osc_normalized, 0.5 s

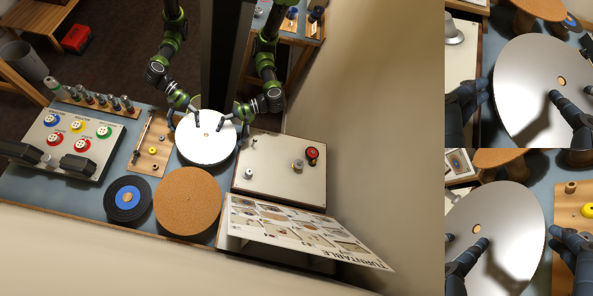R 449 -62 107, 64 36 -68, 24 -93 -26, 90, tips 0 -54 145, 12 53 146, -12 53 146. L 449 129 107, 64 -35 -68, -24 -94 26, 90, tips 0 54 145, 12 -53 147, -12 -53 146. Base. Camera 862 110 889, -41 0 -91, -19 98 9

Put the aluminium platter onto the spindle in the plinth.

[-0.004, 0.126, -0.001, 0.000, 0.000, 0.000, -0.43, 0.000, 0.000, 0.000, 0.000, 0.000, 0.000, 0.000, 0.000, 0.000, 0.001, -0.131, 0.005, 0.000, 0.000, 0.000, -0.43, 0.000, 0.000, 0.000, 0.000, 0.000, 0.000, 0.000, 0.000, 0.000, 0.000, 0.000, 0.000]
